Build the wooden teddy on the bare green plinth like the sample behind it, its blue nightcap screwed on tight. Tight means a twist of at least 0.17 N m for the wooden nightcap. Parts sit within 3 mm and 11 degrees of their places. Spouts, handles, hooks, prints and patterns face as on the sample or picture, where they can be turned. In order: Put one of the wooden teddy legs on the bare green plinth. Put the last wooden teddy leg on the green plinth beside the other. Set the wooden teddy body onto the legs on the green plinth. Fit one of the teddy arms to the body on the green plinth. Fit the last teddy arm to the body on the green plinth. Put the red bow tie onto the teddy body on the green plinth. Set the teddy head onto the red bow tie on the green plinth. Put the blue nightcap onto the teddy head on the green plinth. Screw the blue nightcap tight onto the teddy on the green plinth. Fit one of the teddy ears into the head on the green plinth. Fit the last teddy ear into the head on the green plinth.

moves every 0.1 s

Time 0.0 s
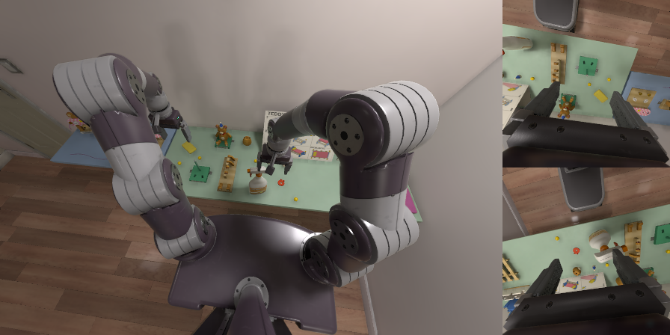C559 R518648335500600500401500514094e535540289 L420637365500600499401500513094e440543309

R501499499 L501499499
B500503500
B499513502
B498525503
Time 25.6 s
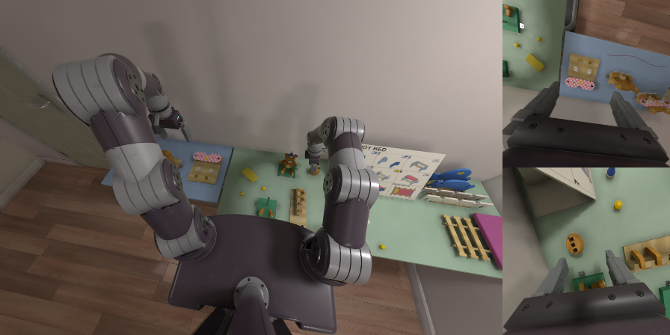C559 R585703371527596493479499402070e561591331 L420637365500600499401500513094e440543309

R528523516499487489500
R518516511500492492500
R509509505500496496500
R503505502501498498500
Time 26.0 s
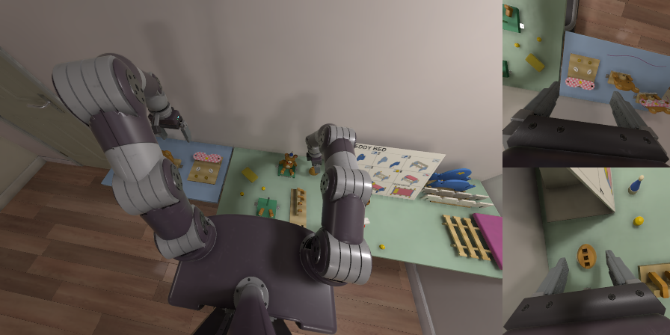C559 R592709375536593495489499401070e562602333 L420637365500600499401500513094e440543309

R501502500
hold
hold
R500502499
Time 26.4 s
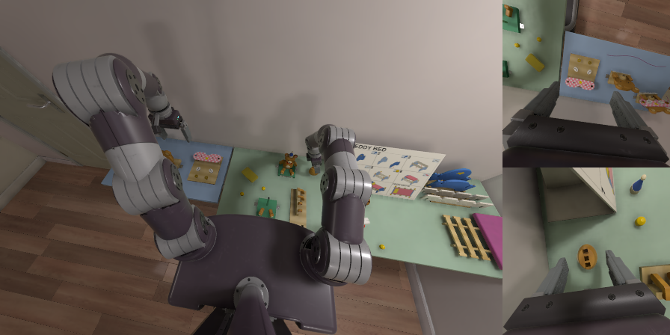C559 R592710375537593496489500401070e562603333 L420637365500600499401500513094e440543309

R500507499500499500500
R499513500
R499517500500499500500
R500518499500499500500
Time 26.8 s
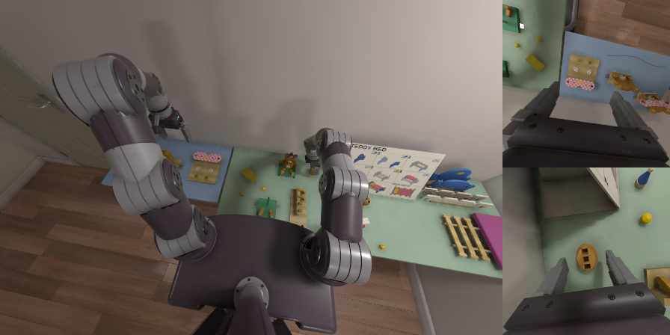C559 R592716375537593496491499400070e562607334 L420637365500600499401500513094e440543309

R500516499
R500511499
R500506499500499500460
R500502499500499500460
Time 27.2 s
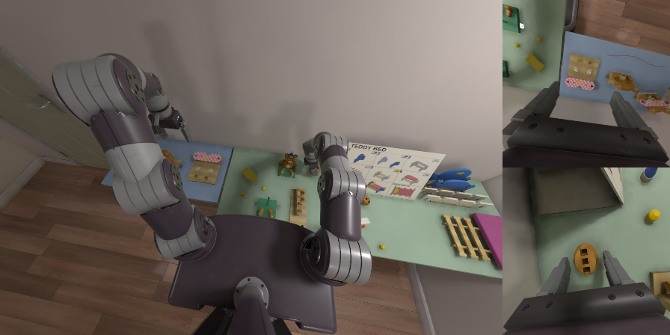C559 R592720375537593496492499400048e562613334 L420637365500600499401500513094e440543309

R500500499500500500460
R500500499500500500490
R500499499500500500490
R500495499500500500490
R499491497500502500500
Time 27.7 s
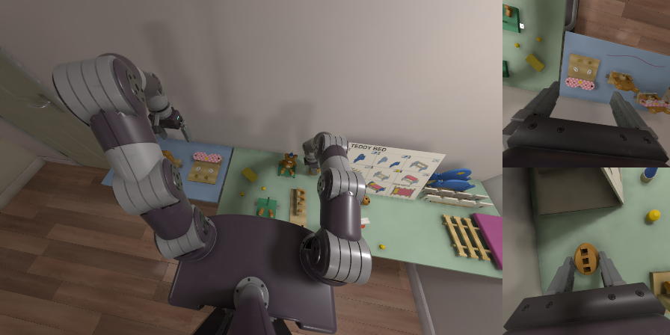C559 R592720375537593496492499400046e561612334 L420637365500600499401500513094e440543309

R497484493500508500500
R494479487500516500500
R490477482500525500500
R486478476500533500500
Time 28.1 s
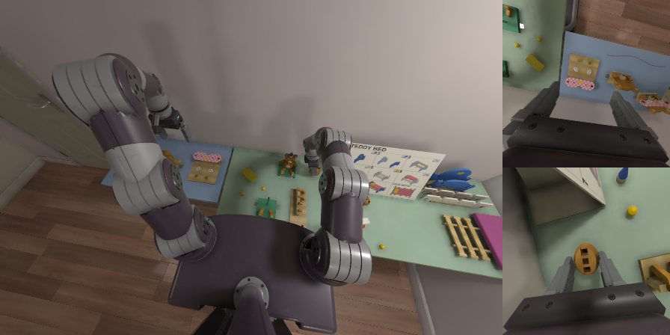C559 R589712371536593489471500404046e560605334 L420637365500600499401500513094e440543309

R484480473500537500500
R483480472500538500500
R483480473499538501500
R482480473499538501500
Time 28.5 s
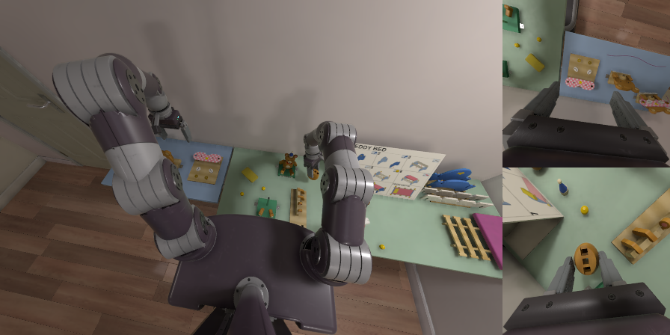C559 R582704360525593473426500432046e560597333 L420637365500600499401500513094e440543309

R482480473499539501500
R482480473500539500500
R482479474500539500500
R481480475499539501500
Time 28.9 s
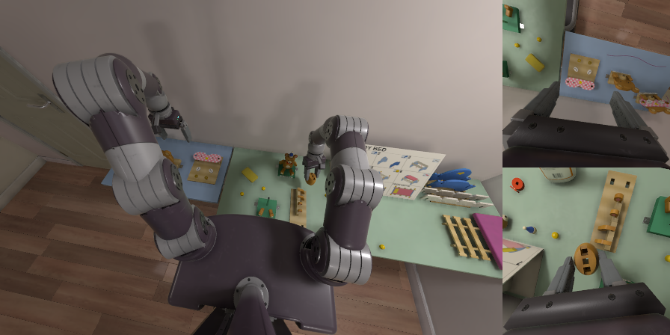C559 R575696350508593464402501482046e561587329 L420637365500600499401500513094e440543309

R480481476499538501500
R477483479500539501500
R474486483500538501500
R470488487499539501500
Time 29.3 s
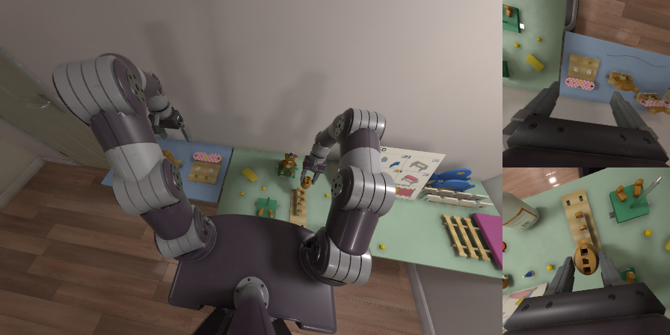C559 R565690342487593466406500535046e563578324 L420637365500600499401500513094e440543309

R467490489499539501500
R466492491500539501500
R466492491500538501500
R466492491500538501500
